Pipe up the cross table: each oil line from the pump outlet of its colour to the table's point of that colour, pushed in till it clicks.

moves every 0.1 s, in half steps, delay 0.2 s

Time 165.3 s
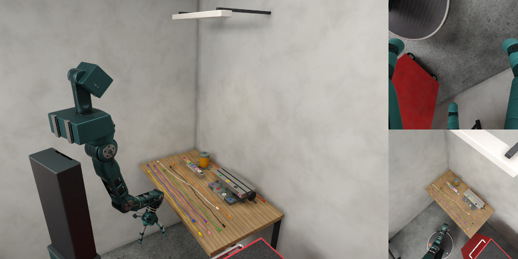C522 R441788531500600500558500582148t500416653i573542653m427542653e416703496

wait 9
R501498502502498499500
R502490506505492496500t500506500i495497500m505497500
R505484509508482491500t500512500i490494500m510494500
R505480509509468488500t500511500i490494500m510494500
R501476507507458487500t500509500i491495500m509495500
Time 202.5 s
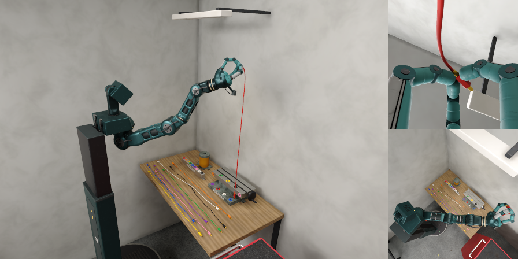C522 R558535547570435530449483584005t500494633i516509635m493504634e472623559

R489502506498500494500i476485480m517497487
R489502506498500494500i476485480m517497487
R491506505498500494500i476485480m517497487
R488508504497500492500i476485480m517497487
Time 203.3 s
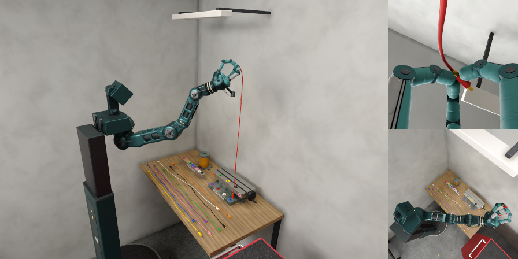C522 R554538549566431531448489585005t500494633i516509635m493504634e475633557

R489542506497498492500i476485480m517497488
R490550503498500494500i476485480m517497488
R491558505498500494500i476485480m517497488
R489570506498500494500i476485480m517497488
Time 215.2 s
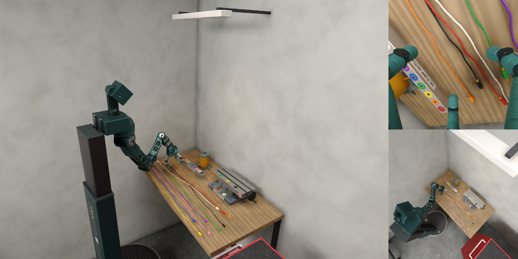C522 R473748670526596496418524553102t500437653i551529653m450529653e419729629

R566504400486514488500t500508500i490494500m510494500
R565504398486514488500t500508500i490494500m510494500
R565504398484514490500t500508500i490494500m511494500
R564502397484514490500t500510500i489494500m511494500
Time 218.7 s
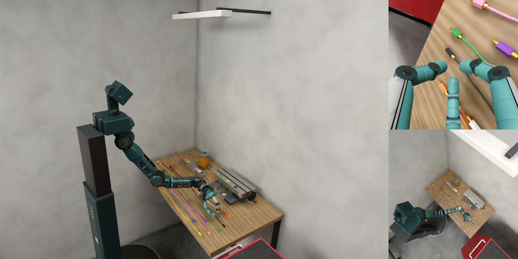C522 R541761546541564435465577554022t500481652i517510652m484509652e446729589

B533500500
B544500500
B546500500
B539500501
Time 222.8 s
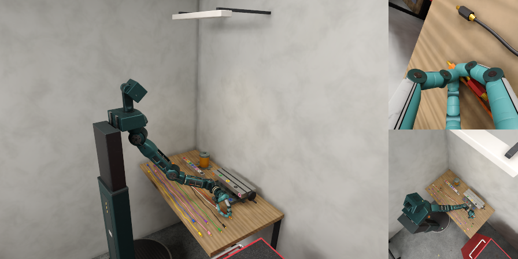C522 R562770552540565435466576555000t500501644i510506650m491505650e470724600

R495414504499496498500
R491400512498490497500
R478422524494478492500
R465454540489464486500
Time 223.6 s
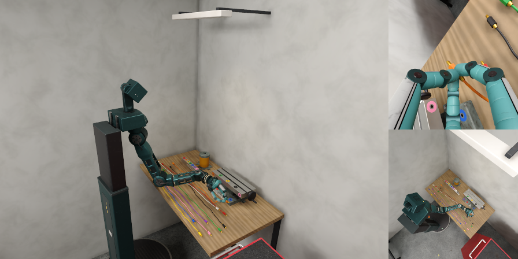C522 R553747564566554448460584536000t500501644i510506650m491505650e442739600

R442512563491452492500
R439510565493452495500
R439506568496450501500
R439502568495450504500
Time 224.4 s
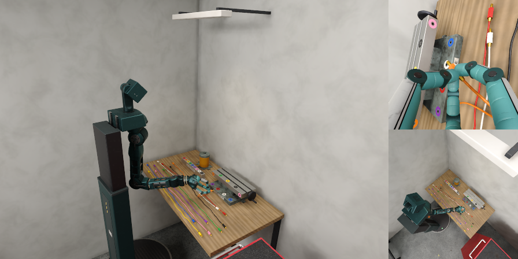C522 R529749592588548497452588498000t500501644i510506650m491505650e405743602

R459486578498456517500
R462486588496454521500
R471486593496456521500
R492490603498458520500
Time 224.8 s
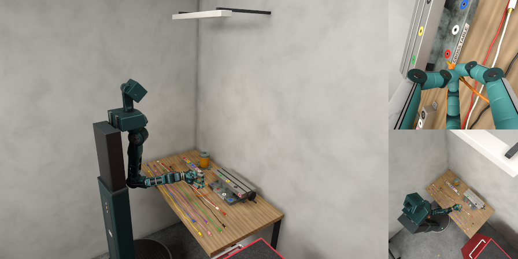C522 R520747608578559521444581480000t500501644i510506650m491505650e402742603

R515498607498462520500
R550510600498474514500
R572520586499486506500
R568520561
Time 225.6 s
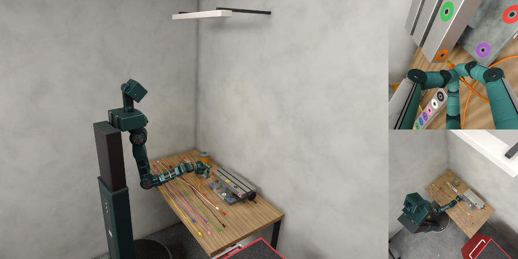C522 R533751639560570539442572462000t500501644i510506650m491505650e425743602

R502500499
R503500500i462479460
R505500503i462479460
R508502507497500500500i462479460
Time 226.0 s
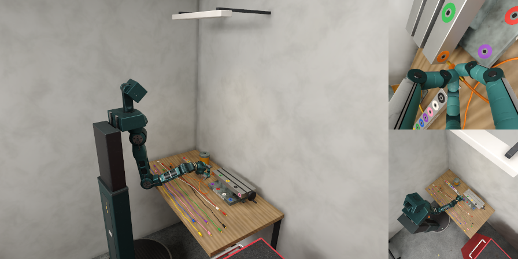C522 R534751639561569539442572462000t500501644i510506650m491505650e426743602

R512502509i462479460
R515500509i462479460
R513500507i462479460
R509500505i462479460
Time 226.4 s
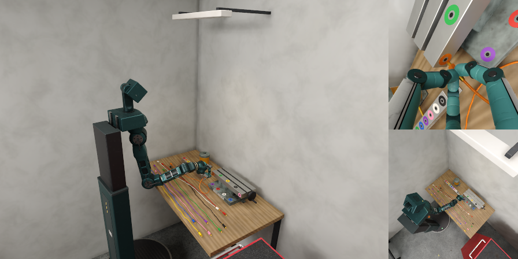C522 R536751641561570538442572461000t500501644i510506650m491505650e428742602

R507500505i462479460
R508498504t500519484
R513498507
R517498509
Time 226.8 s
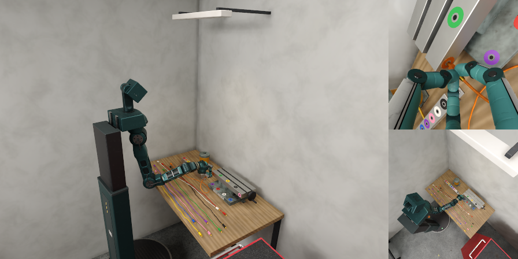C522 R537751642561570538442571461000t500501644i510506650m491505650e430742603

hold
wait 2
R507498502t500516487i465480465m535480465
R504498502t500502498i479488484m521488484
R503498500t500484506i500500499m500500499
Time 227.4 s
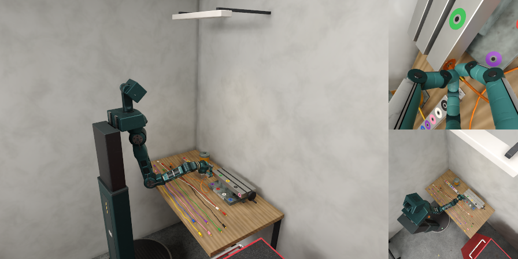C522 R538751642560570538441571461000t500501644i510506650m490506650e431742603

Rt500478509i509505503m491505503
Rt500481507i510506503m490506503
Ri510506503m489506503
R495502497t500493502i504502501m496502501
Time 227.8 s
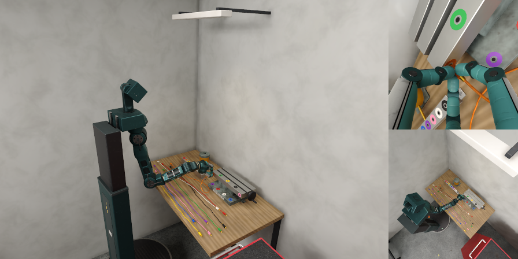C522 R538751642561570538442572461014t500485651i513508651m487508651e431742603

R489502493501502502500t500493503
R487502493t500494503i499499500m502499500
R488504494503502500500t500497501
R492504496t500501500
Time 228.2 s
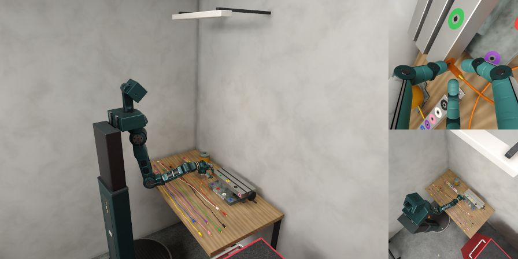C522 R537751641561570538441571462028t500478653i520511653m480511653e429742603

Rt500502499
hold
R500500500
Ri492495500m509495500
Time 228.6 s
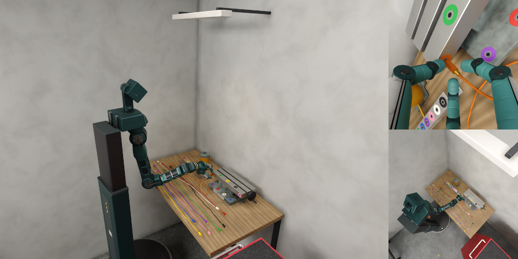C522 R536752641561569538441572463026t500478653i519511653m482511653e427742602

Ri478487488m522487487
Ri478487486m522487486
Ri479488484m521488484
Ri480488484m521488484
hold
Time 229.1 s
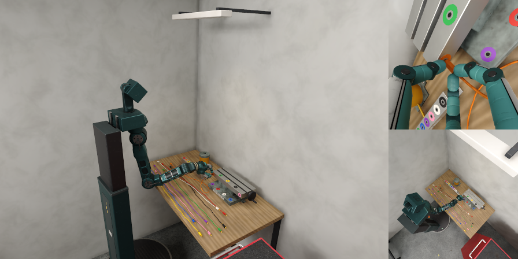C522 R535752640561570538441572463011t500479652i509505649m492505649e427742602

Ri480488484
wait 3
R505498503
R509498505
R515498509500500500500
R520498512
R522498516
R525500516
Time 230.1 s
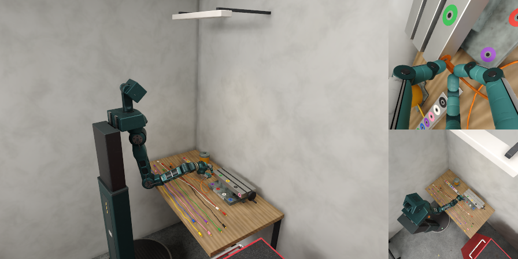C522 R536752641560570538440571463011t500479652i508505649m491505649e429742603

hold
hold
hold
hold
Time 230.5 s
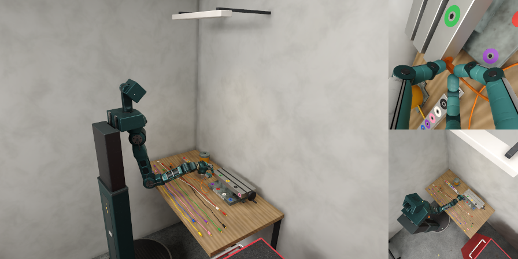C522 R537752641560571537440571463011t500479652i509505648m491505649e430742603

R508498504t500502500i505503503m497502501
R496498498i512507505m489507504
R495498497t500501500i513508505m487508504
R495502497i509505503m490506503
Ri501500501m498501501
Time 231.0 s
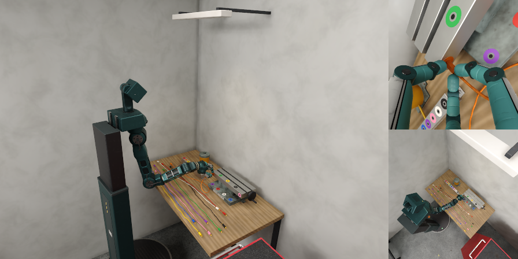C522 R536752641561570538441571463019t500480652i515509652m486508651e428742603

R495496497i498499500m502499500
R479482486i497498499
R459466471500502500500
R444464442502510493500
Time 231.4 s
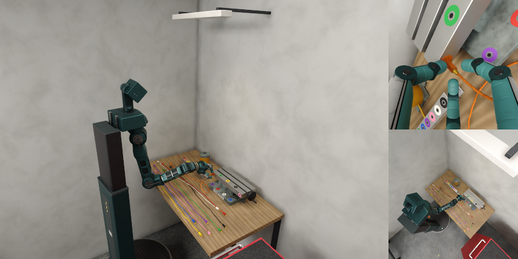C522 R535751640561570538441572463025t500480652i519511653m481511653e427743602

R441472414503520488500
R454494399505530481500
R474516396506540478500m501500500
R487530396506546478500
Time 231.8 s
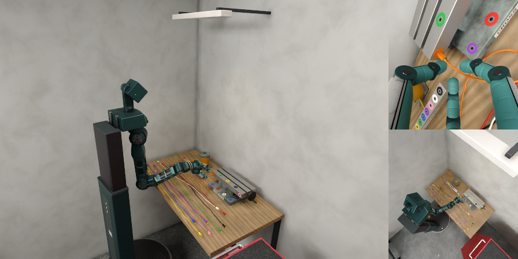C522 R524744626569565533442576470024t500480652i517510652m482510653e410743600

R490530403504546482500
R492524422503540488500
R494518441501532492500
R495516451501528494500
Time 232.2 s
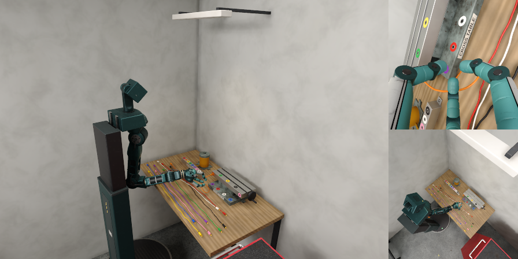C522 R522749605584553511448585491023t500480652i517510652m483510653e398741602

R496512455502528496500
R495508458502526496500
R495506458500526497500
R494506457502526499500
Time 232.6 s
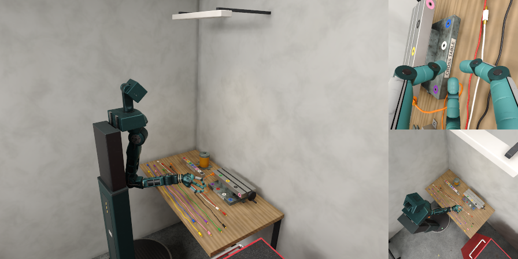C522 R521751594587549494451587503023t500480652i517510652m483510653e396741601

R493506452503530500500
R490502442504540502500
R487500431504548505500
R487500429506550508500
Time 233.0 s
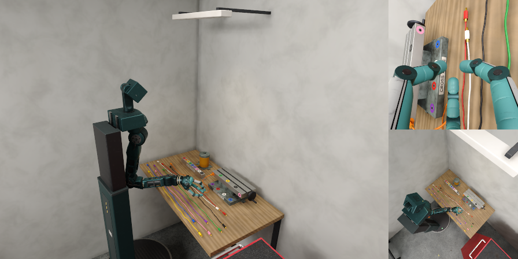C522 R519752583584549477453587515023t500480652i517510652m483510653e397741601

R486500430509550511500
R487498431508550514500
R491502431508548514500
R496518427508546514500
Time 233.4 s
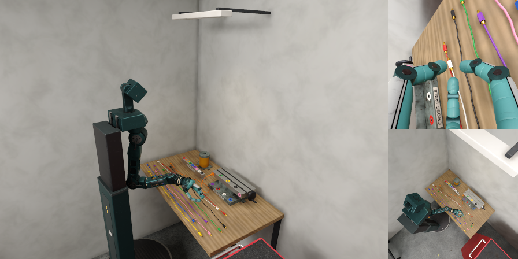C522 R516752568568556452457583536023t500480652i517510652m483510653e405743600

R500532432507540512500
R506540452503524508500
R507534474
R504518492
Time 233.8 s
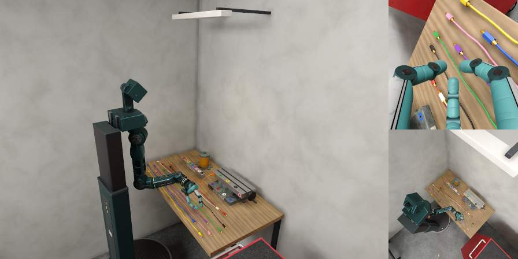C522 R515757553545564438463577552023t500480652i517510652m483510653e418743600

hold
hold
R500500500
R506502495
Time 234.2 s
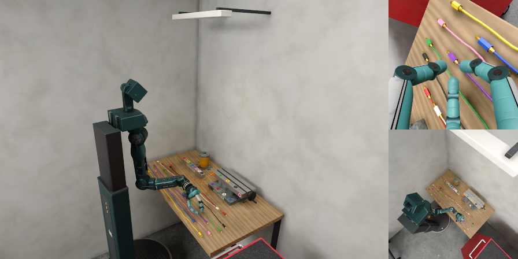C522 R516761551544564437464577553023t500480652i517510652m483510653e418743600

R516506482500502500500
R526512472
R529518469500502500500
R526522472500504500500
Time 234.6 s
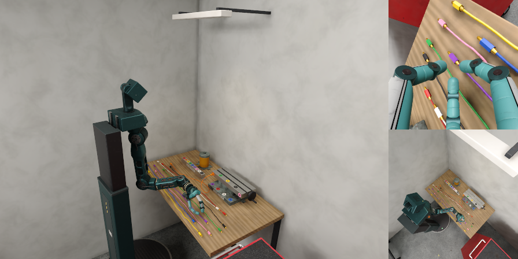C522 R518762548543564437464577553023t500480652i517510652m483510653e422743600

R524526476
R516528482500502500500
R508524491
R502514496
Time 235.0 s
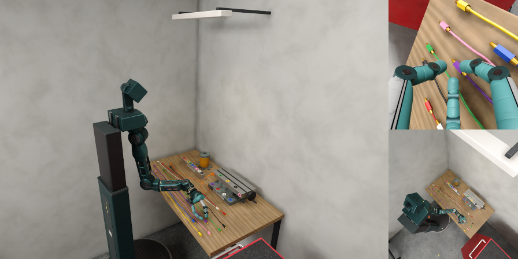C522 R524767543542564436465577554023t500480652i517510652m483510653e428742599

R500506500
R500504500
hold
hold
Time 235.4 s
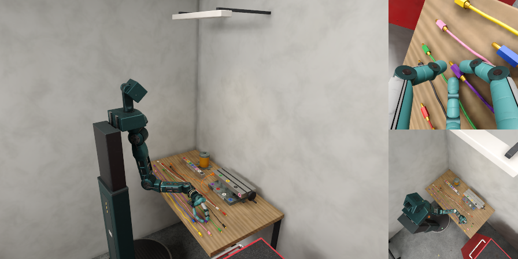C522 R524770542542564436465577554022t500480652i517510652m483510653e429742598

R500506500t500504500i497498500m504498500
R500508500t500505500i496498500m504497500
R499508498t500505500m504497500
R499508498t500505500i497498501m504498500
Rt500505500i501501501m499500500
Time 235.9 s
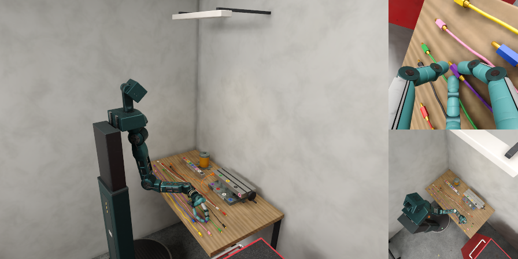C522 R524770542542564436465577554014t500485653i513508652m487507652e429742598

Rt500509495i489493494m512493493
Rt500522486i472484479m529483478
R500504500t500531476i461477462m541477461
Rt500526478i459476456m542476455
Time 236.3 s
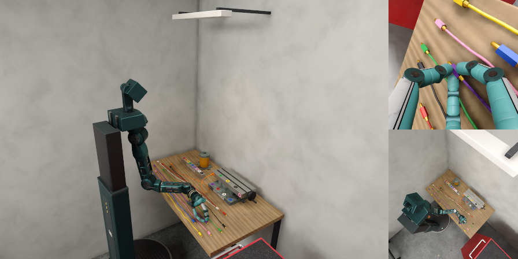C522 R524770542542564436465577554002t500497647i511506651m490506651e429742598

Rt500523481
hold
hold
R499498498
R499486498e502482499
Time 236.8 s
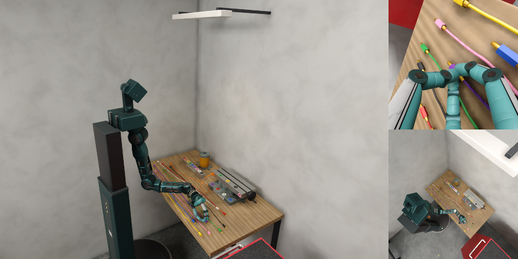C522 R524770542542564436465577554000t500501645i510505650m491505651e429742598

R500468500t500521482e502464499
R500454500e503454500
R500452500e502456499
R500458500e502458499
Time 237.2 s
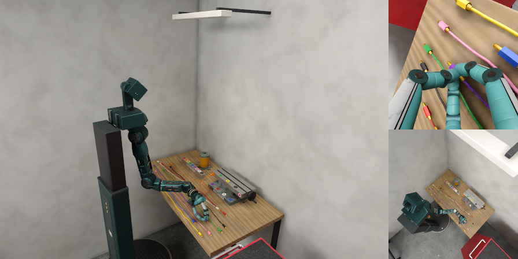C522 R524766542542564436465577554000t500501645i510505650m491505651e429736598

R500472500e502466499
hold
hold
hold
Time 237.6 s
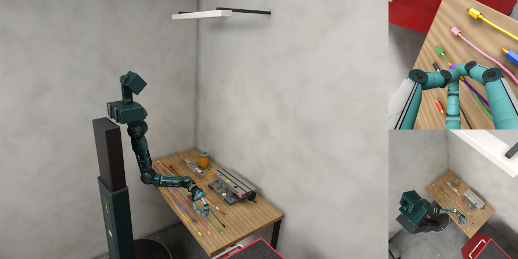C522 R524758542542564436465577554000t500501645i510505650m491505651e429729598

hold
hold
R501470502
R503442508506502501500
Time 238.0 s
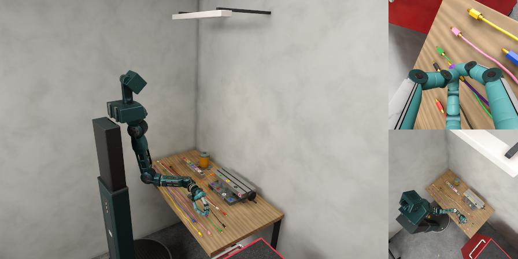C522 R524758542542564436465577554000t500501645i510505650m491505651e429730598

R512440529520508500500
R521458550534512501500
R526478566544514504500
R525492572546514504500
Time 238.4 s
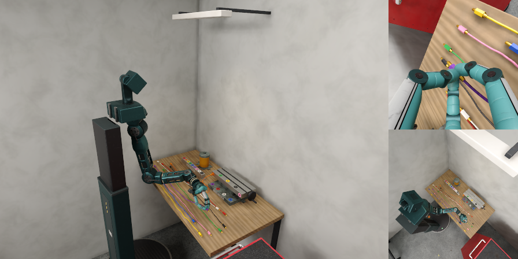C522 R526748547539572443468569565000t500501645i510505650m491505651e433729599

R523498571548514506500
R521498572546514507500
R519498574546514507500
R519502574546514507500
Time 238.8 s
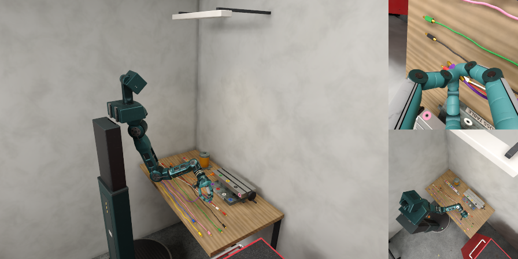C522 R531747563531589467474541587000t500501645i510505650m491505651e446725600

R520504571546514507500
R518504572547514509500
R517502573547514509500
R517502573547514509500
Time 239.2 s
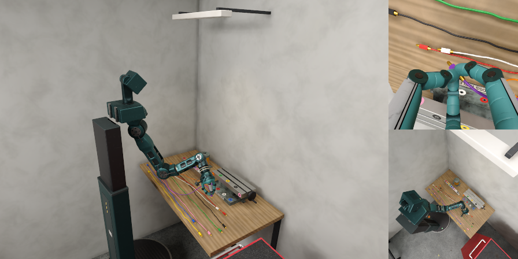C522 R535748580524597496482508598000t500501645i510505650m491505651e457720600

R515502572546514507500
R514500573546514507500
R513502576546514510500
R512502577546514510500
